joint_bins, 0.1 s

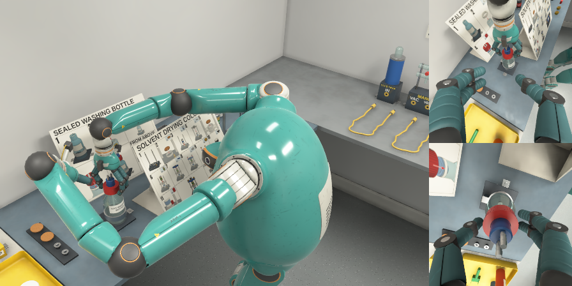R joints 99 6 -68 52 -95 92 63, 486 124 154, -1 0 -100, -100 -3 1, 59, tips 0 -39 146, 12 38 146, -12 38 146. L joints 48 75 -7 92 -63 89 -148, 469 302 335, 20 -69 -69, -98 -10 -18, 51, tips 0 35 146, 12 -33 147, -12 -33 147. Torso joints 482. Base. Camera -268 1132 1145, 29 -78 -56, -94 -35 0

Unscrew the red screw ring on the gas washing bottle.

128 127 128 127 127 128 168 105 128 130 128 128 126 128 128 126 128 128 128 128 128 128 128 128 104 128 128 128 128 128 128 128 128 128 128 128 128 128
